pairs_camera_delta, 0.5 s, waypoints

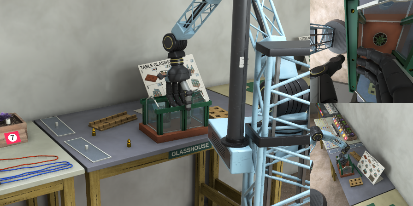R 115 8 2097, 10 99 11, -43 -5 90, 35, tips 0 -61 176, 30 -4 167, 0 -4 167, -30 -4 167. Base. Camera 792, -1 -95 -31

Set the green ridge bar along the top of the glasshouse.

position x=-1 y=-56 z=-16 grip=-3 thumb thumb_x=+0 thumb_y=+2 thumb_z=+0 index index_x=+0 index_y=+0 index_z=+0 middle middle_x=+0 middle_y=-1 middle_z=+0 ring ring_x=+0 ring_y=+0 ring_z=+0
